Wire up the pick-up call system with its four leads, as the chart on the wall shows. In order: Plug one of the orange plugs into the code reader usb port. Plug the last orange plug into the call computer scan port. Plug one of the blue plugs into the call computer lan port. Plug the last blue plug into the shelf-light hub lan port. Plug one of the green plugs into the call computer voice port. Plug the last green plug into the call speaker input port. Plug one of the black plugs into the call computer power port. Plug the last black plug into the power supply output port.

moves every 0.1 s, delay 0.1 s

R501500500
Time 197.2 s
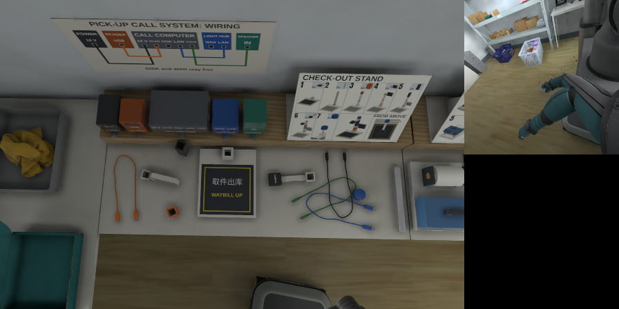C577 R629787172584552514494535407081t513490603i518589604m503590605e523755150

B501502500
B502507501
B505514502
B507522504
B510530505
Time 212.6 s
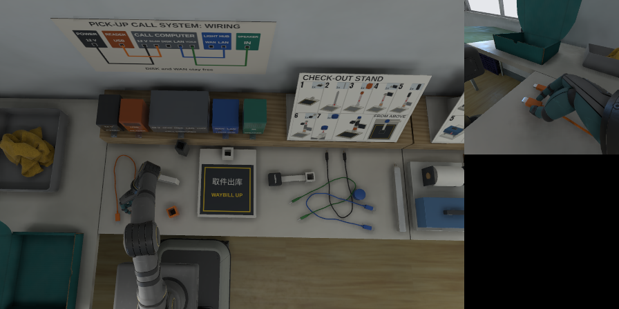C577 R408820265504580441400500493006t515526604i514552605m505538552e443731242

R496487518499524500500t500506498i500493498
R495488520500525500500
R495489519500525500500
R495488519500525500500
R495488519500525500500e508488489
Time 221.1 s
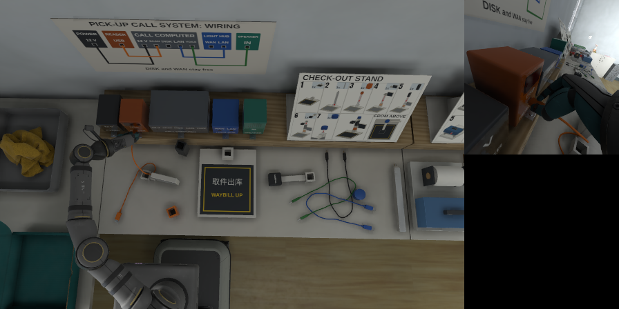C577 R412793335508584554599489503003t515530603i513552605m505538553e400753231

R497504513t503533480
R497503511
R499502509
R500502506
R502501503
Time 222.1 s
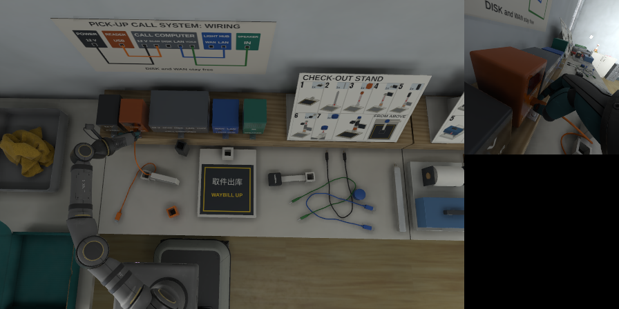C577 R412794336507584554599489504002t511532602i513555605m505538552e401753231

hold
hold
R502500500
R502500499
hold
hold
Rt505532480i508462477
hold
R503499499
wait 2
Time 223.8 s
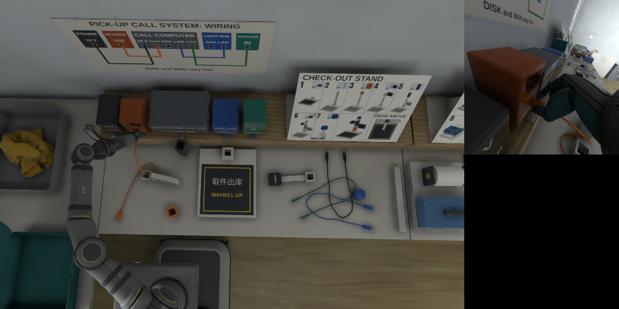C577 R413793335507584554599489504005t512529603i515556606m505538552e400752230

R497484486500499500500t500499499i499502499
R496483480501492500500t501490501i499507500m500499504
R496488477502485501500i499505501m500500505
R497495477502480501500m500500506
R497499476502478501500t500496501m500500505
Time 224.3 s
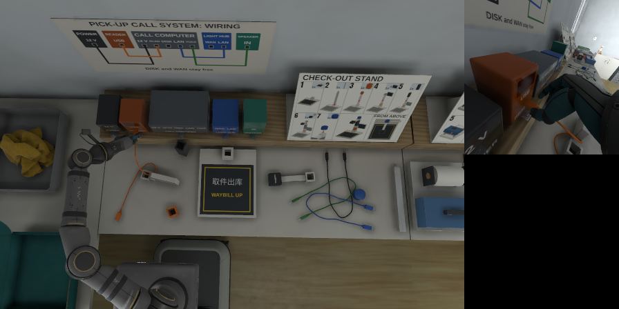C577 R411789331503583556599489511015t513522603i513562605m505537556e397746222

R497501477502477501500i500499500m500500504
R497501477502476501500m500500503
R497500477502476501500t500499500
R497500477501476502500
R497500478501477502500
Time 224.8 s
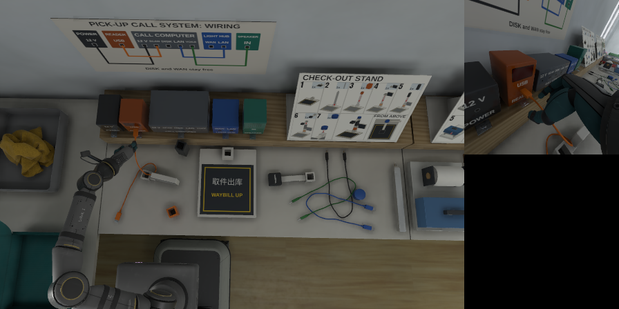C577 R409789321484581556590489542020t512517604i513562606m505537562e395733207

R497501478501476502500
R497501478501476502500
R497501478501476503500
R496500478501476503500
R496500479501477503500
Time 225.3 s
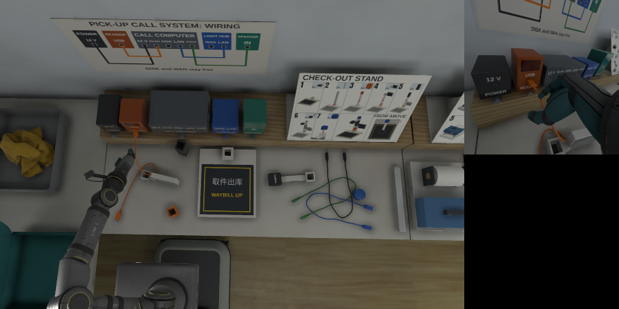C577 R407789312464580549572491569020t512517604i513562606m505537562e405720200

R496500479500476503500
R496500479500476503500
R497500479500476503500e551479507
R496499479501476503500
R496498480500476503500
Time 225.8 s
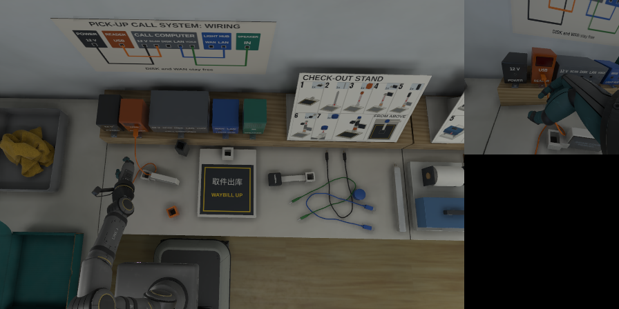C577 R404789303447578534546492588020t512517604i513562606m505537562e424708201

R495498480500476503500
R496499480499476503500
R495501479499476503500
R495502479498476503500
R495503479498476503500
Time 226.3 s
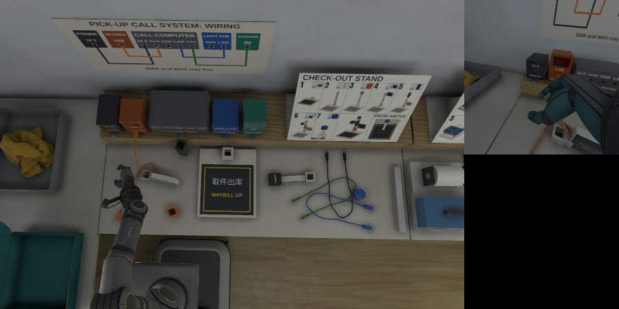C577 R402789294436575515515492599020t512517604i513562606m505537562e436705203

R496505480498476502500
R496507481498475502500
R496508482498475502500
R495510482498476502500
R496513483498476502500
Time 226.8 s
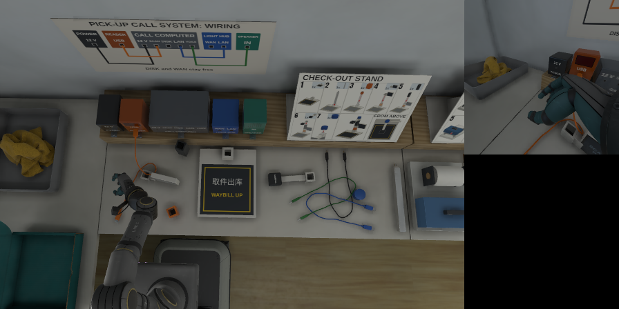C577 R399791285433573491481494598020t512517604i513562606m505537562e436706207

R496515485498476502500
R497517488498476502500
R497519491497476502500e481522532
R497520494497476502500
R497522495497476502500
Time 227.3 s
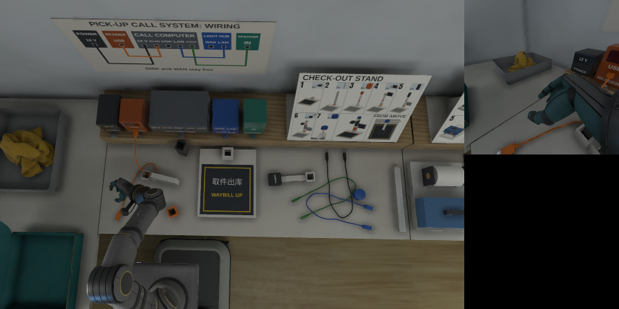C577 R398797278438571467450496586020t512517604i513562606m505537562e430712217

R498523497497476502500
R498523497497476501500
R498523497497476501500
R498523497497476501500
R498523496497476501500
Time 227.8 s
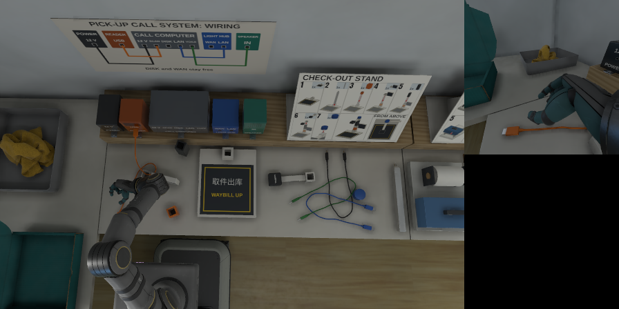C577 R397806276452569445424498565020t512517604i513562606m505537562e425724230

R498523496498476500500
R497522496498477500500
R497521496498478500500
R498515497498484500500
hold
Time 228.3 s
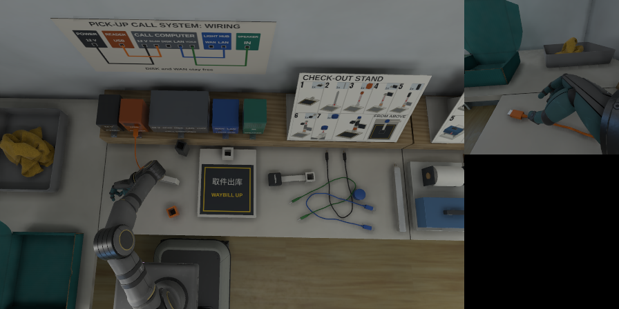C577 R396815274473566430407500536020t512517604i513562606m505537562e423737240

hold
hold
hold
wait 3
R497506490502501500500
R494513480505502499500
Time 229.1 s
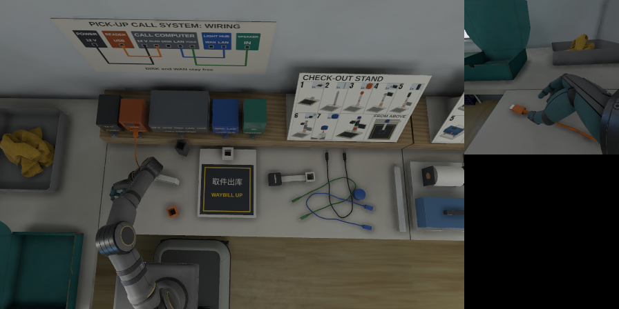C577 R396817273478566428404500529020t512517604i513562606m505537562e422740241

R492517474506503498500
R493517474506503498500
R495516479
R497514485
R498509492
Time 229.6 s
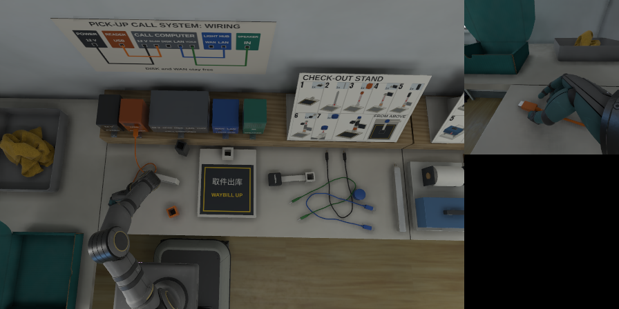C577 R393824264477571433405500532020t512517604i513562606m505537562e419736237

hold
R500501499
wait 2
Rt500504500i500494499
hold
Ri500494500
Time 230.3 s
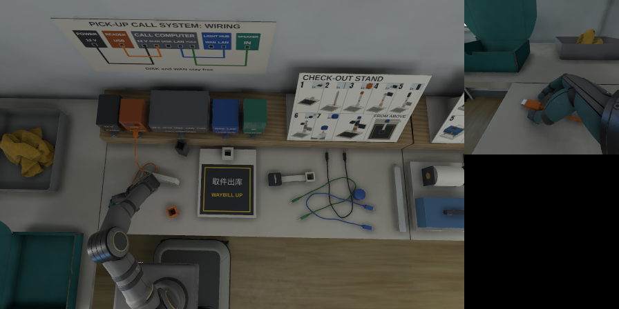C577 R393826263477571433405500532017t513518604i513559605m505537562e418736237

Rt499504500i499496500
Ri500496500
Rt499503500i500495500
Rt499504500i500495500
R501501500i500495500
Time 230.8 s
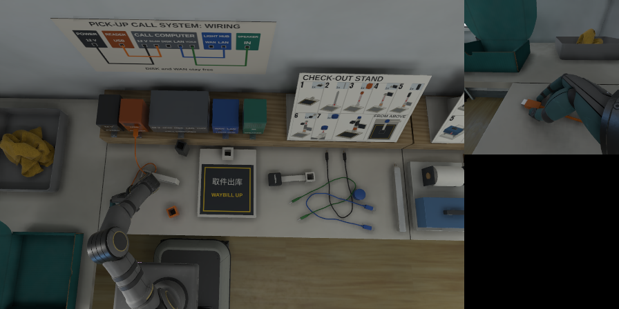C577 R393826263477571433405500532010t513522604i513553606m505537562e418736237

Rt499504500i500494500
Rt500502500i501496499
Rt500509497i501490496m500500499
Rt501516495i503484493m500500497
Rt501518494i503484493
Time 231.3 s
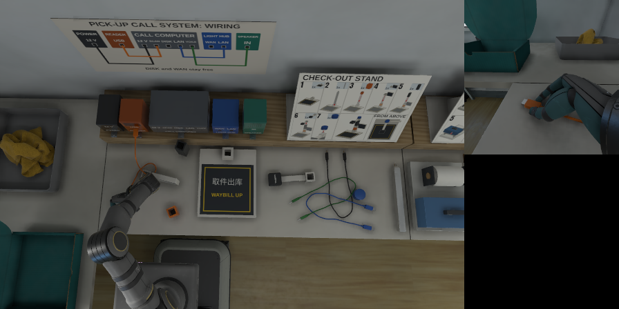C577 R393826263477571433405500532007t514524604i513549605m505537561e418736237

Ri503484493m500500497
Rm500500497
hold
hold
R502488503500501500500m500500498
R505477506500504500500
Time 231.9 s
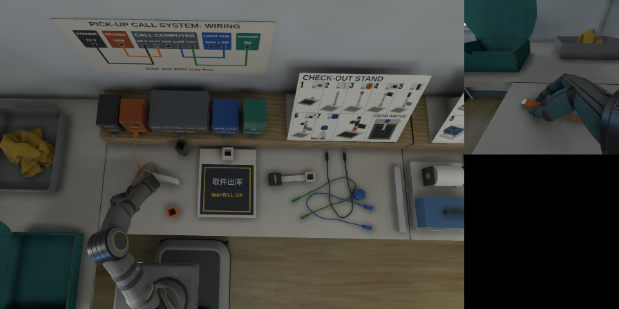C577 R393826263477571433405500532006t514525604i514549605m505537557e418736237

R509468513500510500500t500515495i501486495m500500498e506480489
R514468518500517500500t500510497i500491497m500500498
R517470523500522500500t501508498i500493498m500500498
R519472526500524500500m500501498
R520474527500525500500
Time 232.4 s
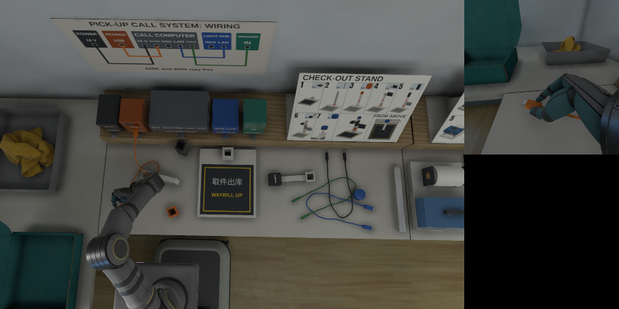C577 R397814269466571439413500549006t513525604i513550606m506537554e421729233

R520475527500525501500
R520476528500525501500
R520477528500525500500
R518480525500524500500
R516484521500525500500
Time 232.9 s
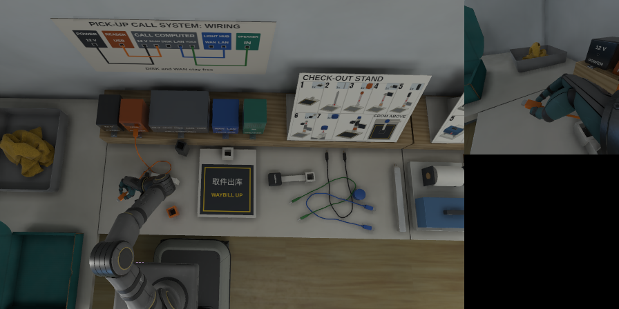C577 R404805281446571454435500576007t513525604i513550606m506538553e427722229

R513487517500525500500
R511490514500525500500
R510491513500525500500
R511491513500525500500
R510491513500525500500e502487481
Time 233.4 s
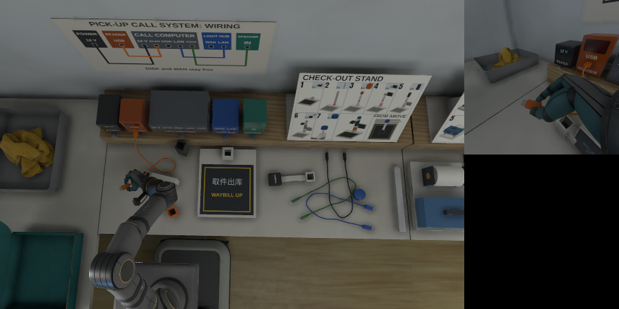C577 R408800288434571475465500594007t513525604i513550606m506538553e430716223

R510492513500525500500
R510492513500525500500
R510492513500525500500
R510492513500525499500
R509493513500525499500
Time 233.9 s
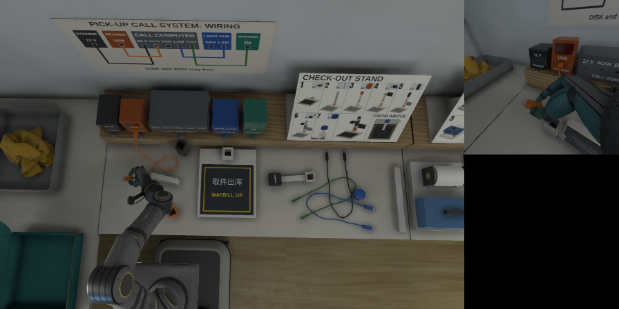C577 R412796294429571500500500600007t513525604i513550606m506538553e431711216

R509493513500525500500
R509493513500525500500t502508498
R509492513500525500500
R509493513500524500500
R509493513500524500500
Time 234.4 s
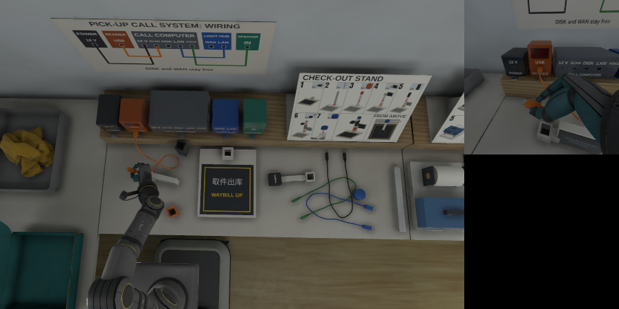C577 R415793300434571524534500594007t514525604i513550606m506538553e433708209

R509494513500525500500e482502490
R509494513500525500500e472506490
R510494514500525499500t501510498i502490497
R511493515500525499500t501512497i502488496
R512493516500525499500t501513496i502487495
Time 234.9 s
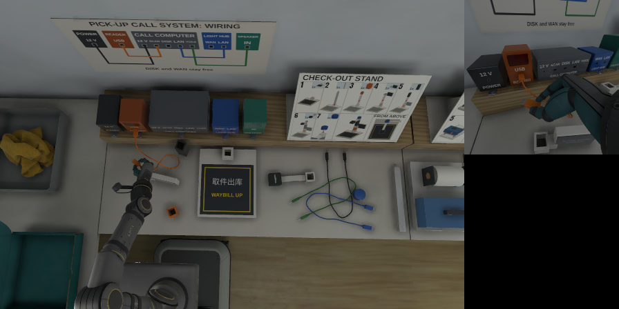C577 R420791306446571544564501577007t514525604i513550606m506538553e426708205

R514493517500525500500t501515495i502485494
R517493519500525500500t502517494i503484493
R520495518500525499500i503483493
R523498517500526499500t501515495i502486494
R525500514500526499500t501516495i503484494
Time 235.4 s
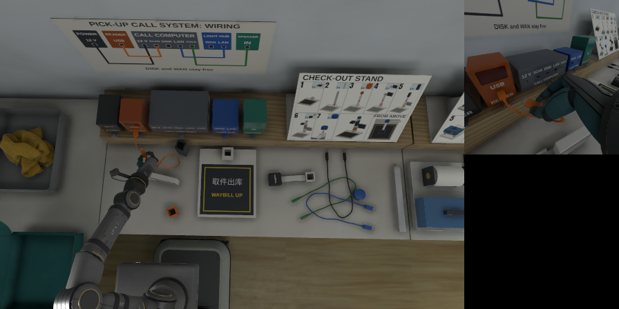C577 R427789314464572560586501551006t514525604i513549605m506538553e410717204

R526501513500525499500t501514495i503486494
R526502513499525499500t500509498i502491497
R526502513499525500500t500507498i501492497
R525503514499525500500
R524505516500524500500t500510497i500491497
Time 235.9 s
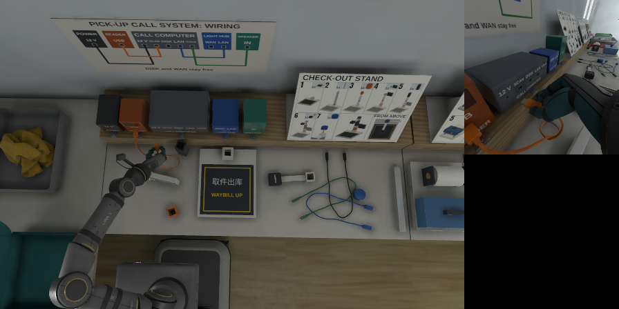C577 R437789319488573568598500517007t514525604i514550605m506538553e399730209

R520509522500517499500t500512496i501489496
R515513525t501514496i502487496
R510511520t501515496i503485495
R505507511500501500500t501516495i503483494
Rt500514496i502485494
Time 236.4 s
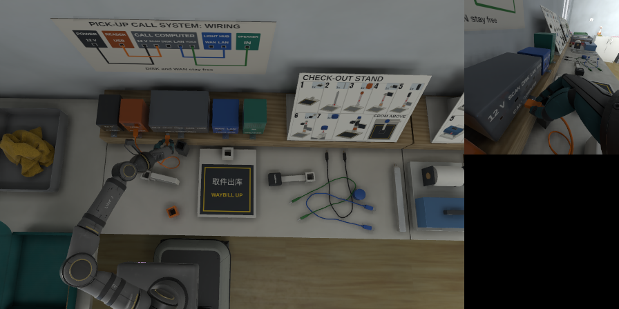C577 R444793327501573568600500499006t514525604i514550606m506538552e397741220

Rt500509497i501490496
Rt500507498i501492497
R501499500
hold
hold
hold
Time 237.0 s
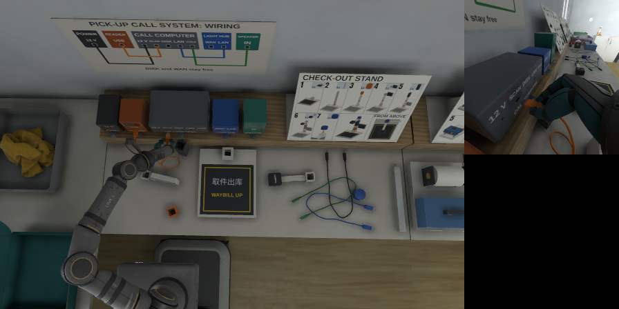C577 R444793328501573568600500499007t514525604i513549605m506538552e398742221

R501499500
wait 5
R501500504502500495500
R500500507505499491500
R500501509505499491500
R500502508503499494500
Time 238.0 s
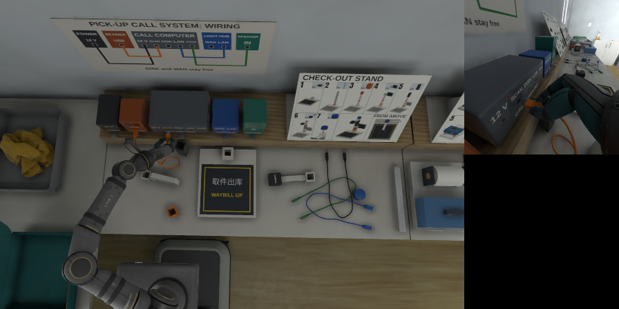C577 R444793329505571570600494499007t514525604i513549605m506538552e396744221

R501501507
R501501506
R500500505
R500500505
R500500504t500510497i501490497
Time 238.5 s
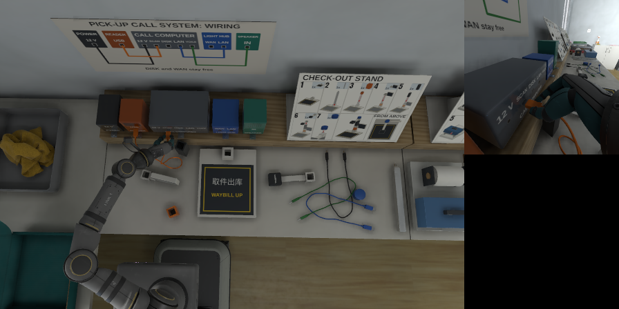C577 R444794331507569572600490499007t513525604i513550605m506538552e395749222

Rt501512497i502489496
Rt501513496i502487495
Rt502515495i503485494
Rt502516495i503484494
Rt502517494i503483493
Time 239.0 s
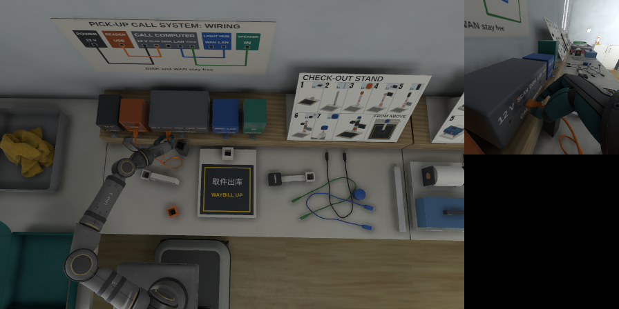C577 R444794332507569572600490499006t513525604i514549605m506538552e396749223

R500501503501500501500t504527489i505474487m500499501
R499501503501500503500t506537479i508464476
R498501505501500504500t506537479
R497501508t506537479i509463475
R496502511m500501499
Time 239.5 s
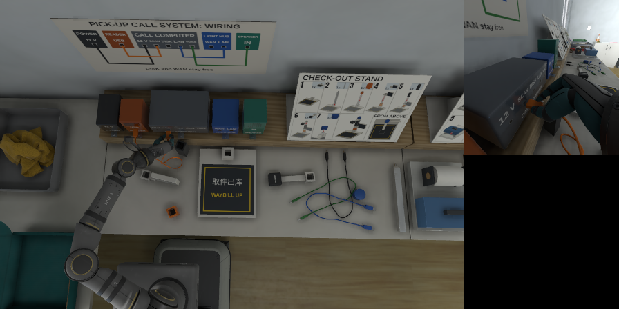C577 R444794332506569572600493499004t513527604i513550605m506537553e396748223

R495502512
R495503513
R494503514
R495503514
R496502512
